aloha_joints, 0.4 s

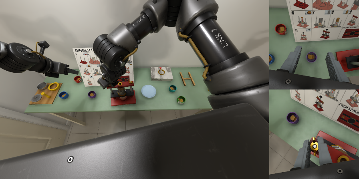R joints 110 -5 -107 117 -62 -20 -3, 452 71 219, 41 28 -87, 56 -83 -1, 17. L joints 119 50 -116 128 -56 -12 -39, 529 256 278, 48 -22 -85, -42 -91 0, 53. Torso joints 768. Base. Camera 116 -14 649, 51 -11 -85, -21 -98 0
[2.083, 0.868, -2.024, 2.231, -0.981, -0.212, -0.688, 0.48, 1.913, -0.079, -1.872, 2.045, -1.088, -0.357, -0.060, 0.15, 0.768, 0.000, 0.000, 0.000]

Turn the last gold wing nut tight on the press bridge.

[2.085, 0.868, -2.023, 2.233, -0.982, -0.212, -0.687, 0.48, 1.923, -0.077, -1.864, 2.049, -1.093, -0.345, -0.056, 0.27, 0.768, 0.000, 0.000, 0.000]
